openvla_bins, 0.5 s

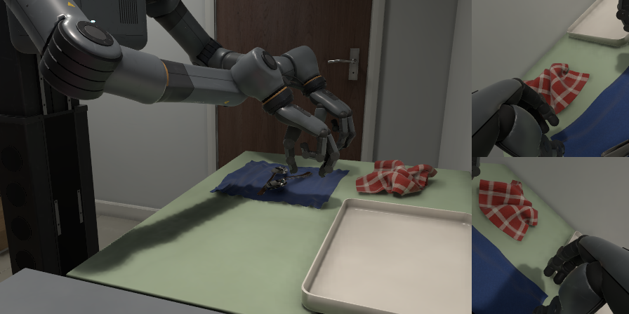R 147 21 905, 1 97 25, 97 5 -23, 42, tips 17 18 124, 26 76 124, 6 76 125, -13 41 66. L 235 -31 1100, 0 97 25, -83 -14 54, 20, tips 17 -29 124, 25 -65 124, 6 -65 124, -13 -40 67. Base. Camera 333, 0 -97 -26

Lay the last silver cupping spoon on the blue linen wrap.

128 128 128 128 128 128 112 128 128 128 128 128 128 128 128 128 128 128 128 128 128 128 128 128 128 52 128 128 128 128 128 128 128 128 128 128 128 128 128 128 128
